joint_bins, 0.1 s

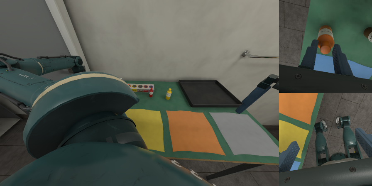R joints 118 13 -84 97 -61 98 -93, 352 15 349, 0 0 -100, 0 -100 0, 110. L joints 81 135 -101 85 98 -74 9, 7 701 98, 0 0 -100, 87 -49 0, 29. Torso joints 385. Base. Head 60 41. Camera 71 73 521, 37 65 -66, 87 -50 0

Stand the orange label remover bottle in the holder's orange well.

128 128 128 128 128 128 128 255 128 128 128 128 128 128 128 1 128 128 128 128 128 128
